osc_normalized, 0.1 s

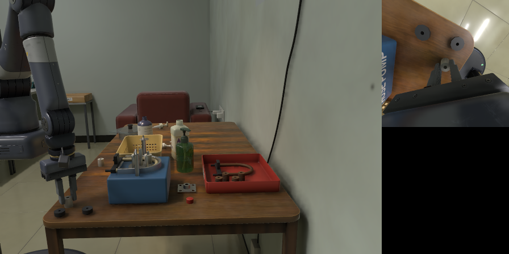R 311 -243 27, 0 0 -100, -76 -65 0, 22. Base. Camera 650 -1049 414, 2 97 -23, 100 -3 -2

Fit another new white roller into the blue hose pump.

[0.000, 0.000, 0.031, 0.000, 0.000, 0.000, 1.00, 0.000, 0.000, 0.000]
